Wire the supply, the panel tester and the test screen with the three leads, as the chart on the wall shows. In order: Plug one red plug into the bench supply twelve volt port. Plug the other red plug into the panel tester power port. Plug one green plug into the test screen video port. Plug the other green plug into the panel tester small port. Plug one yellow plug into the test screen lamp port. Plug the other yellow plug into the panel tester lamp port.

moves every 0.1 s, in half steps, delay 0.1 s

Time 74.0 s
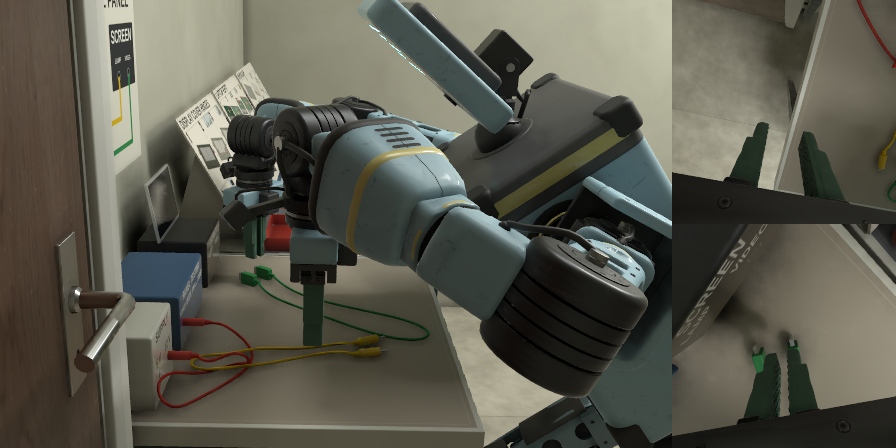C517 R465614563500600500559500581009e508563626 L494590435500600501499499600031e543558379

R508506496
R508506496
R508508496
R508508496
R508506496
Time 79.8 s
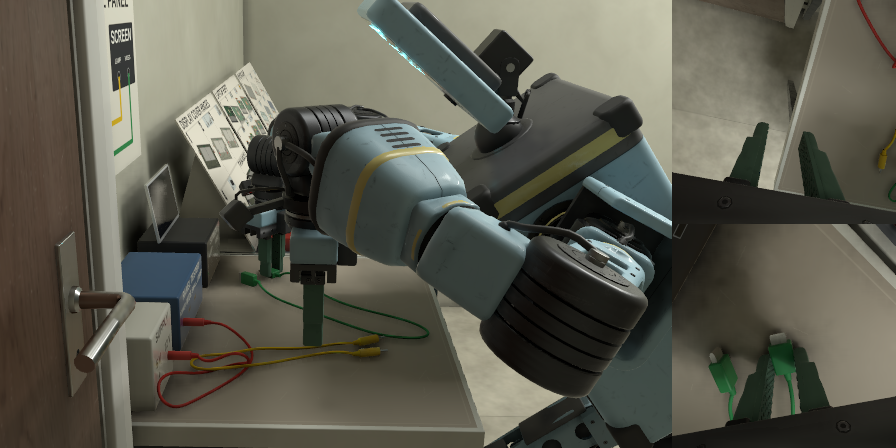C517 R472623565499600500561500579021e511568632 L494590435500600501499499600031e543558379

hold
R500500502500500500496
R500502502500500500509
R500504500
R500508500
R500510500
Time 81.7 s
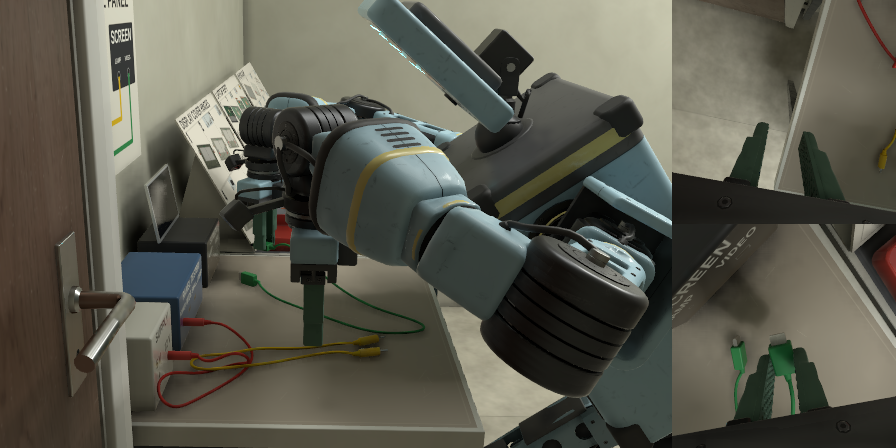C517 R468611569499600499541501591020e512563631 L494590435500600501499499600031e543558379

R448520523500440502500
R454526513500462500500e488510488
R466524505502484500500e488506486
R482514500e494502492
R494504500500500502500
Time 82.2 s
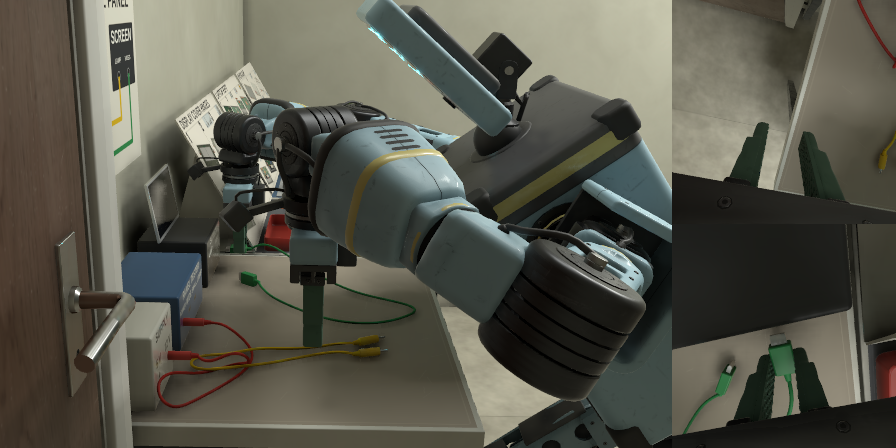C517 R456615574499600500499500600020e509566629 L494590435500600501499499600031e543559379

hold
hold
hold
R498500502
R496500508
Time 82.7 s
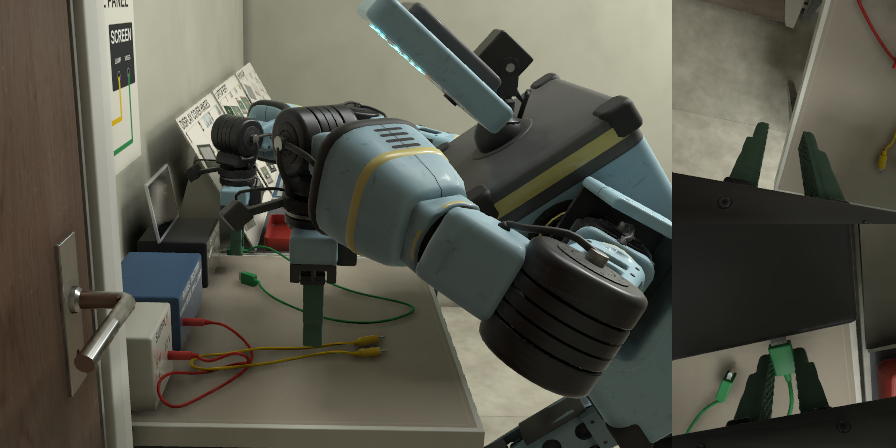C517 R455616574498600500499500600020e509566629 L494590435500600501499499600031e543558379

R494500510
R494500510
R494500510500502500500
R492500506
R490500502
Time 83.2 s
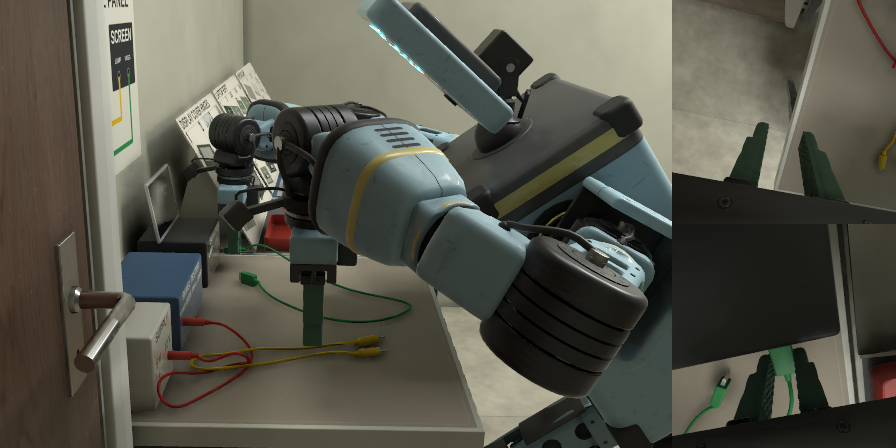C517 R454616576498600500500500600020e510566629 L494590435500600501499499600031e543558379

R490500500
R490500500
R488500500
R488500500
R488500500
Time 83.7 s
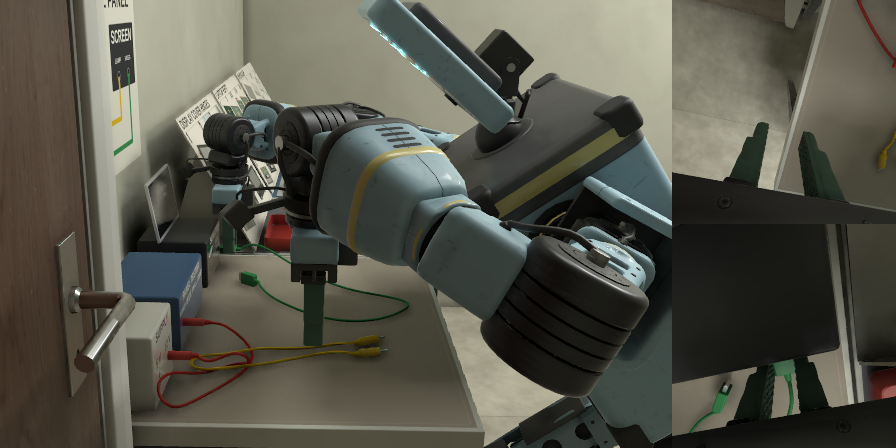C517 R452616576499600500499500600020e508566628 L494590435500600501499499600031e543558379

R488500500
R486500500
R482500500
R480500500
R484500500
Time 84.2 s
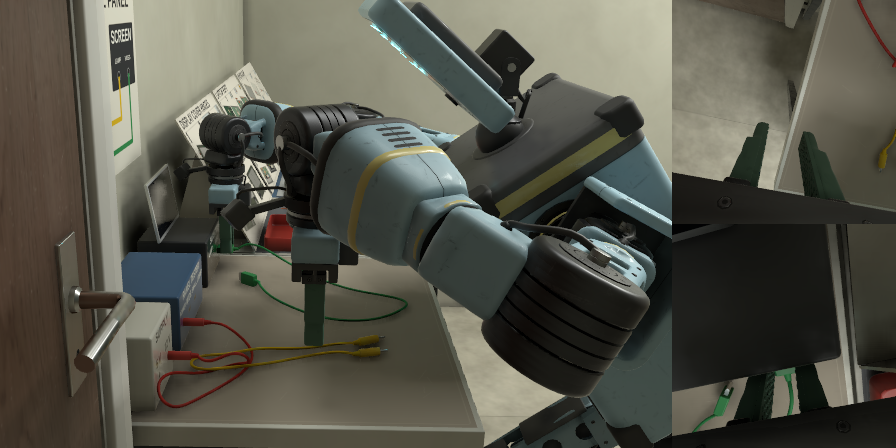C517 R450616576500600500499500600020e508566626 L494590435500600501499499600031e543558379

R482500500
R480500500
R478500500
R496502500500500502500
R496502500500500504500
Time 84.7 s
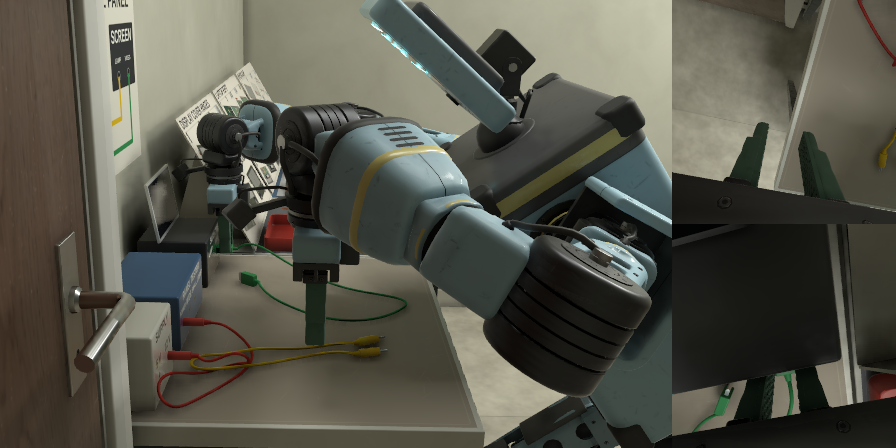C517 R450616576501600500499500600020e507566625 L495590435499600501499499600031e543558379

hold
hold
hold
hold
R496500498498500504500
R500500498
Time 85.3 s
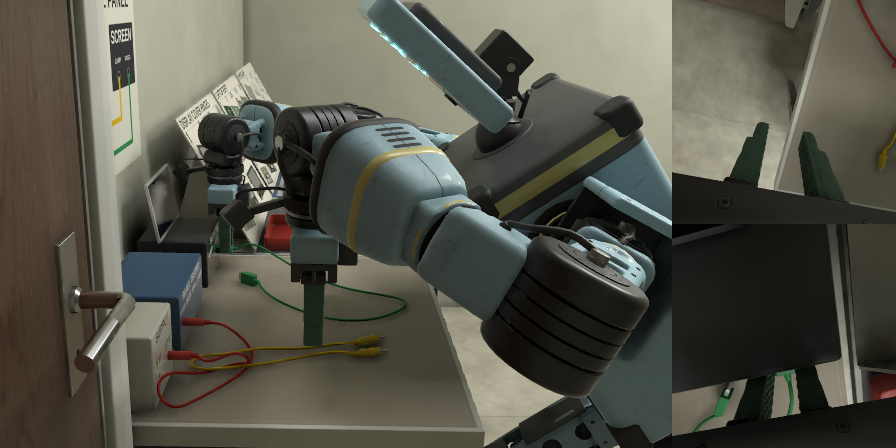C517 R450616576500600500499500600020e507566626 L494590435500600501499499600031e543558379

R500500498500500504500
hold
R500500500500500500500
hold
R500500500500500500512
hold
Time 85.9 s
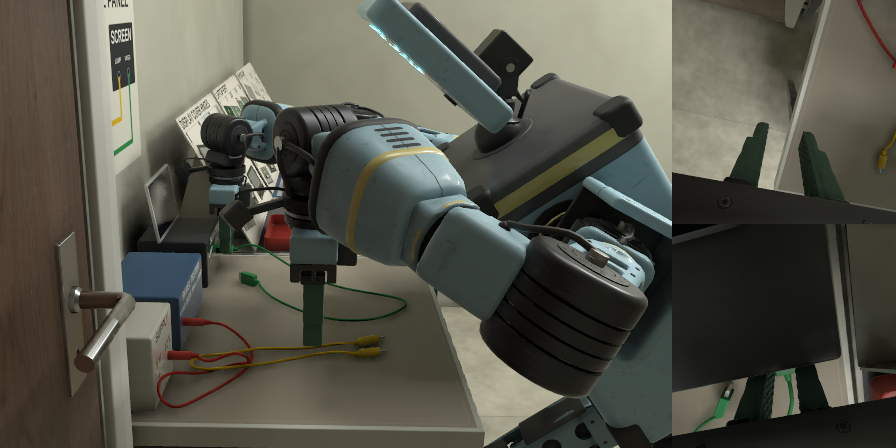C517 R450616576498600500499500600020e508566627 L494590435500600501499499600031e543558379

hold
hold
R500496500
R504482500
R508466496500502500495
R518454482500518500500
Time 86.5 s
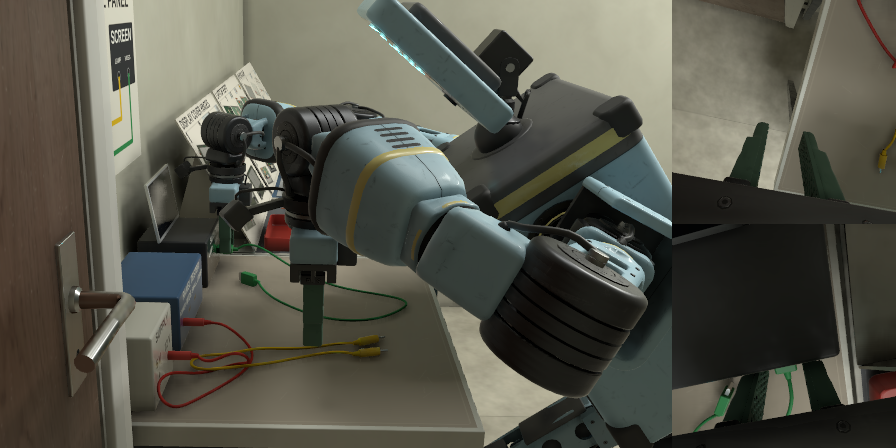C517 R450614576498600500499500600032e508566627 L494590435500600501499499600031e543558379

R529452464498536498489
R535468447498554498500
R539494435500566498494
R535520437500564498500e488494478
R529540448498554498500
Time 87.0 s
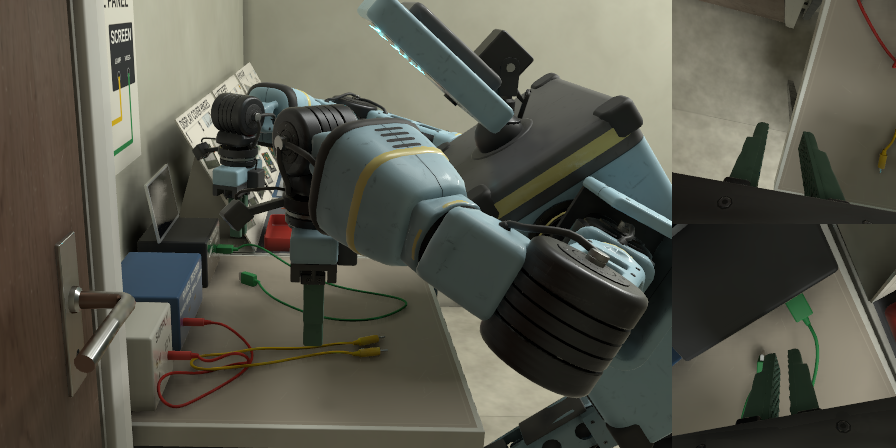C517 R458606565499600500536500593010e507561624 L494590435500600501499499600031e543558379

R517546468498532500500
R506542488500512500500
R500524498
hold
hold
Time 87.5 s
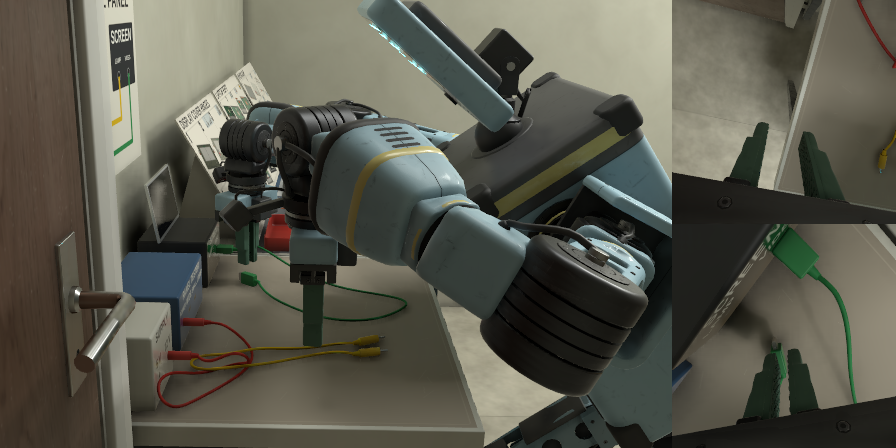C517 R462615558500600500559500580010e505564621 L494590435500600501499499600031e543558379

hold
R502502500
R504504496
R506506492
R508506492
R508504492
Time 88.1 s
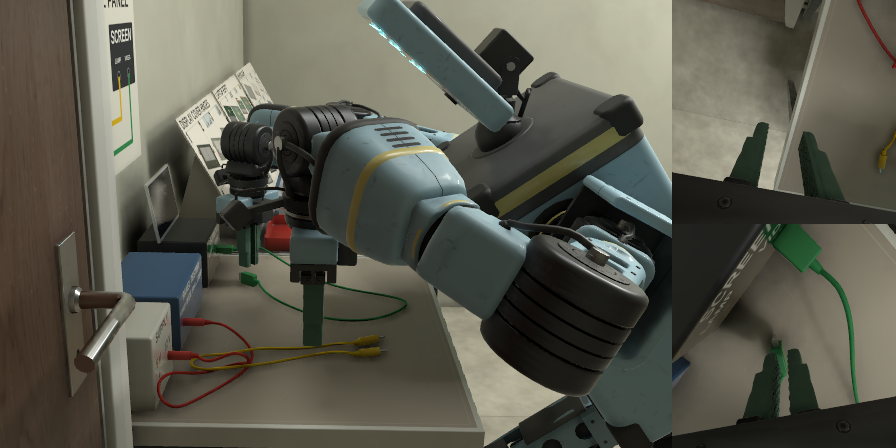C517 R463616557500600500559500581010e504564621 L494590435500600501499499600031e543558379

R506504492
R504506494
R502510498
R502512500
R500512500
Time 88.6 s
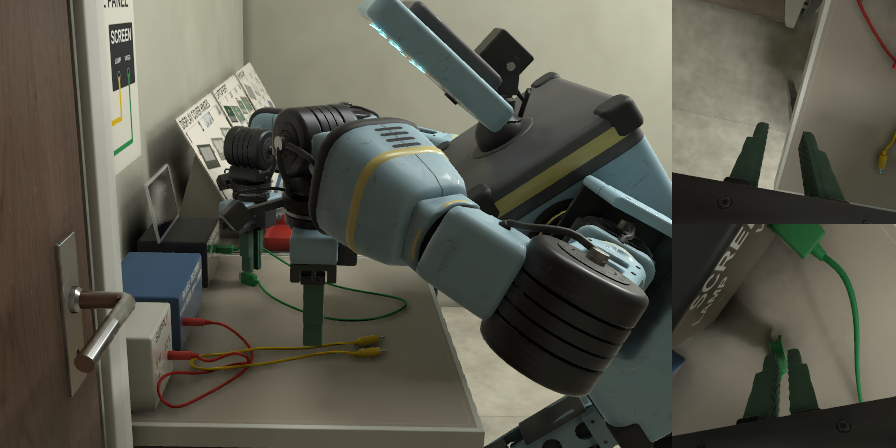C517 R464618555500600500559500581010e504565621 L494590435500600501499499600031e543558379

R500510500
R500510500
R500500500
hold
hold
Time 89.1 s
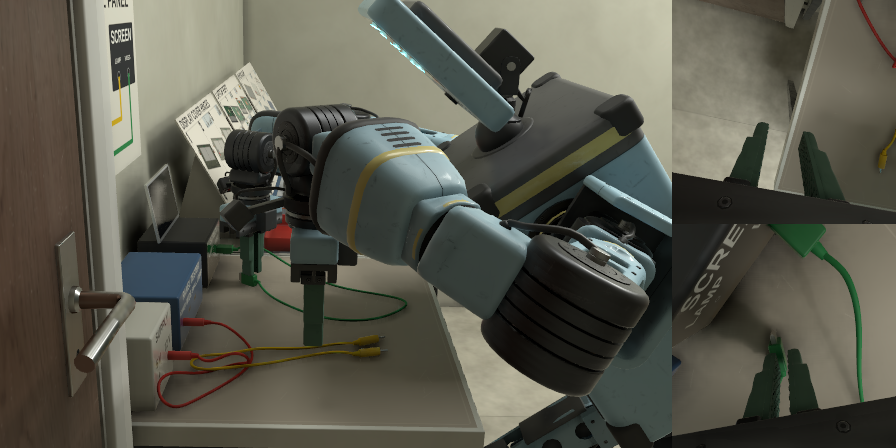C517 R464619556500600500559500581010e504566621 L494590435500600501499499600031e543558379

hold
hold
hold
R498500498
R496502494
R492502490
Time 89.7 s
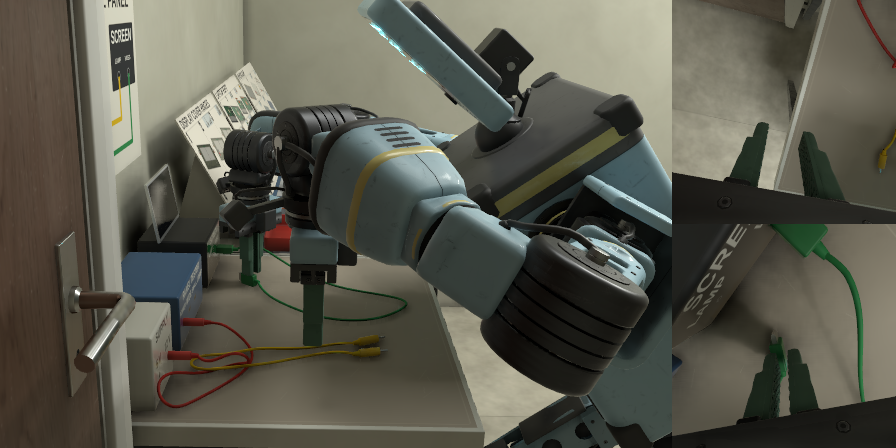C517 R464619555500600500559500581010e504566621 L494590435500600501499499600031e543558379

R492502488
R492502488
R492504488
R490504488
R490506488
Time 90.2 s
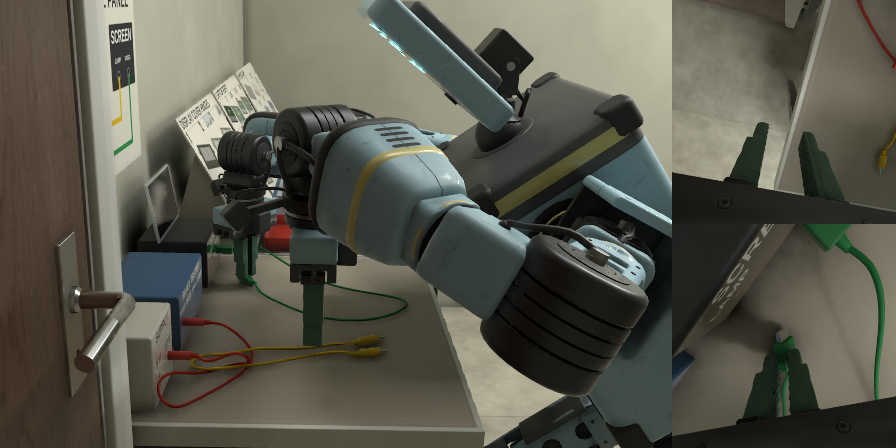C517 R462619552500600500559500581010e502566617 L494590435500600501499499600031e543558379

R492506488
R494508490
R494506494
R496506496
R498498498
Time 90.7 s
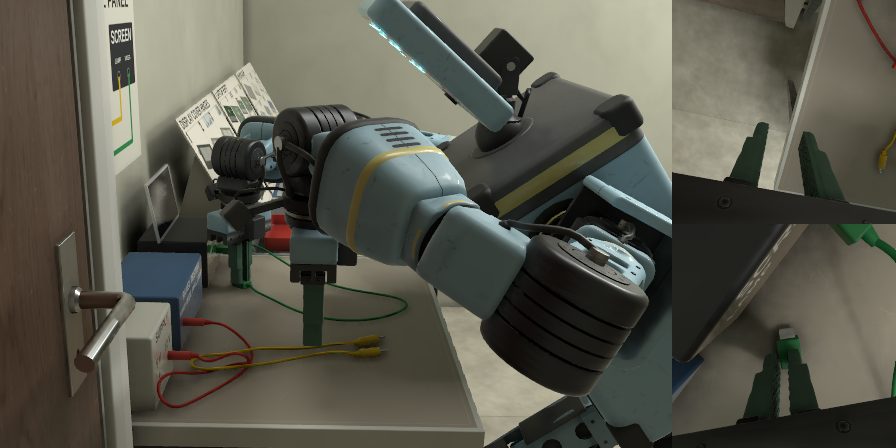C517 R460621550500600500559500581010e501567614 L494590435500600501499499600031e543558379

R500488502500500500526
R496484512
R492486522
R492492518
hold
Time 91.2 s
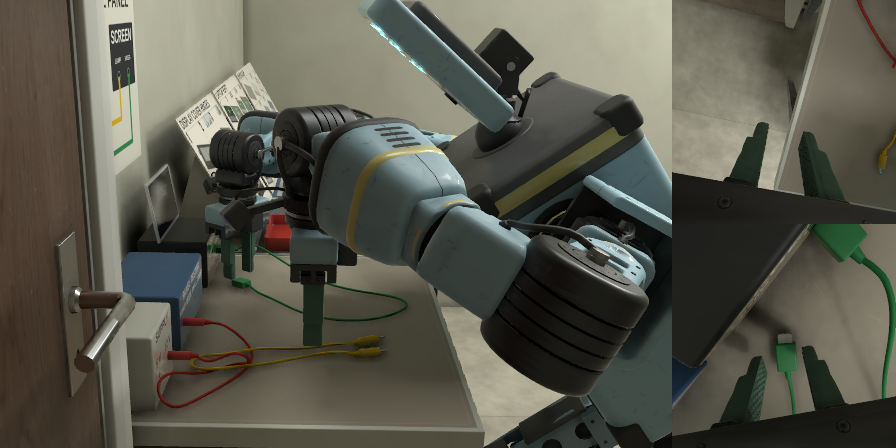C517 R459618552500600500559500581036e501566615 L494590435500600501499499600031e543558379

hold
hold
R502502500500504500500
R504504496500508500500
R506506494500512500500
R508508494500512500500
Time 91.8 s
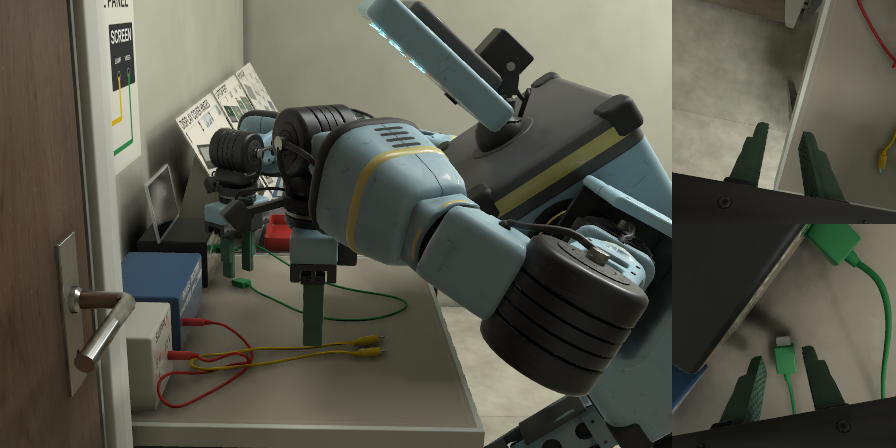C517 R459619552500600500562500579036e501566616 L494590435500600501499499600031e543558379

R508508494500512500500
R508506494500512502500
R506506494500510502500
R502510498500506500500
R500512498
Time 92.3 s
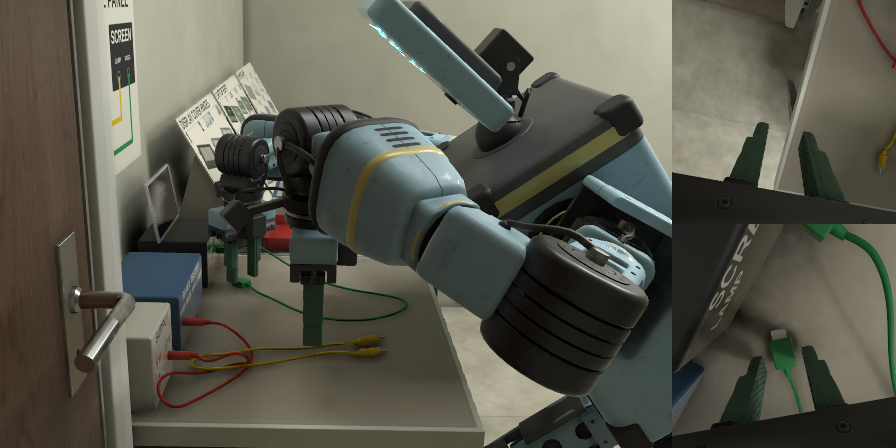C517 R461620551499600500570501571036e501567616 L494590435500600501499499600031e543558379

R500512500
R500508500
R500504500
R500502500
R500500500500500500484
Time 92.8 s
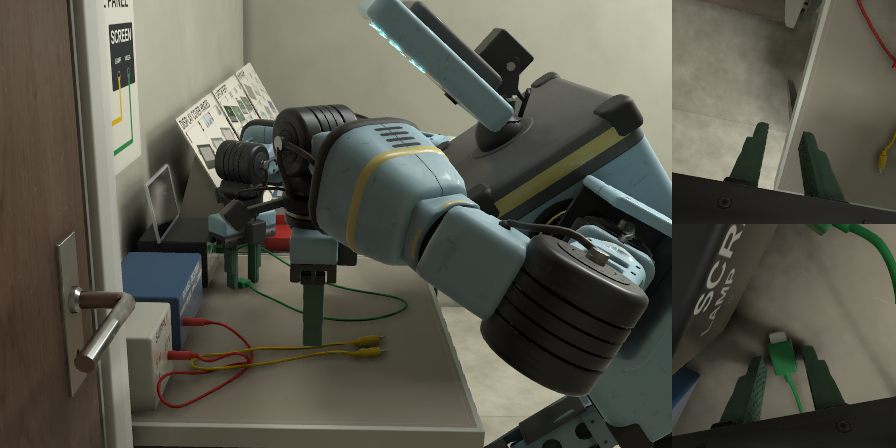C517 R461623551500600500571500571036e501568616 L494590435500600501499499600031e543558379

R500500500
hold
R500500500500500500497
hold
R500504500
R500506500500500500496
R500510500500500500509
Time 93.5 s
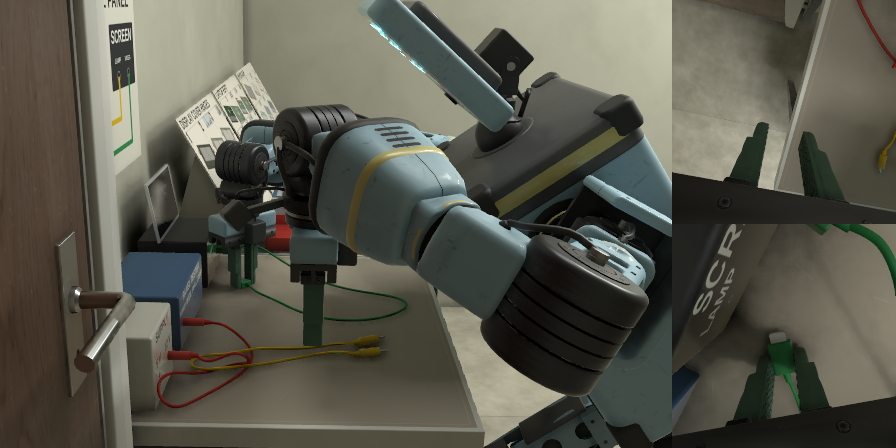C517 R461623551499600500571500571020e501568616 L494590435500600501499499600031e543558379

R500512500
hold
R500508502500500498490
hold
R500506502500500500500
